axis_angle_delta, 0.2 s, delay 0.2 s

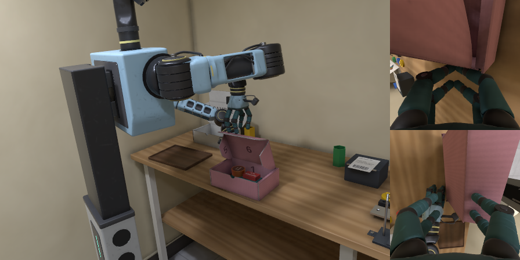R 450 3 1023, -6 -2 -100, -96 -26 7, 59, tips 18 -38 131, 19 37 131, -19 37 131, -19 -38 131. L 503 36 850, 4 -62 -78, -20 76 -62, 0, tips 19 7 130, 19 -6 130, -19 -9 130, -19 4 130. Base. Camera -290 -918 1410, 48 82 -31, 84 -53 -10

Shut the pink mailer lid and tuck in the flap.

right position: -6.0 -1.6 -4.1; rotation: -0.24 0.97 0.00 5.1; gripper: 6.0; thumb: 0.0 0.0 0.0; index: 0.0 0.1 0.0; middle: 0.0 0.2 0.0; ring: 0.0 0.0 0.0
left position: 0.0 0.0 0.0; thumb: 0.0 -0.2 -0.1; index: 0.0 0.4 -0.1; middle: 0.0 0.4 -0.1; ring: 0.0 -0.4 -0.1
base: 0.0 0.0 0.0
